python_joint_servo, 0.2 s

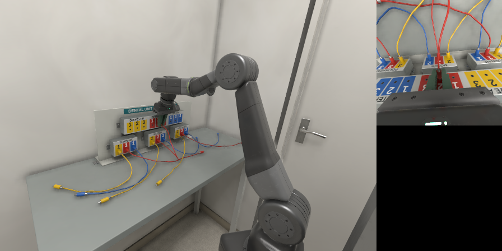R joints -36 37 58 -1 68 4, 621 318 1010, 25 16 -95, -53 85 0, 11. Torso joints 345. Base. Camera -253 387 1298, 92 -23 -31, -22 -97 8
arm.servo_j([-0.622, 0.642, 1.004, -0.015, 1.188, 0.062])
arm.gripper.move(0.011)
torso.move(0.345)
base.move(0.000, 0.000, 0.000)

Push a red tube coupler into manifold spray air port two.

arm.servo_j([-0.623, 0.661, 0.980, -0.021, 1.159, 0.064])
arm.gripper.move(0.000)
